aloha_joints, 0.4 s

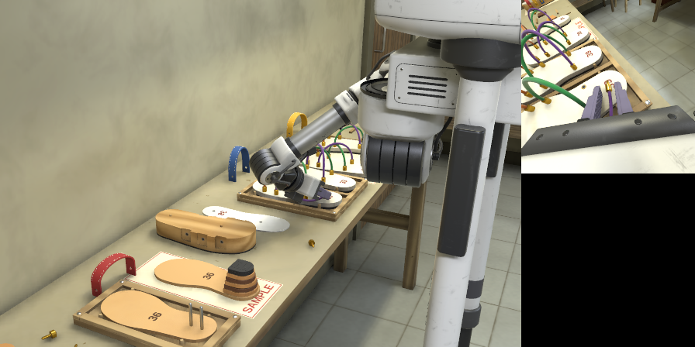R joints 82 101 -124 118 -126 105 151, 515 -391 49, -30 -79 -53, -94 35 -1, 24. Torso joints 669. Base. Camera 20 924 659, 42 -83 -37, -89 -45 0
[1.428, 1.768, -2.167, 2.054, -2.201, 1.827, 2.640, 0.21, 0.669, 0.000, 0.000, 0.000]

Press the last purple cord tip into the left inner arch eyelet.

[1.427, 1.757, -2.183, 2.039, -2.216, 1.813, 2.638, 0.21, 0.669, 0.000, 0.000, 0.000]
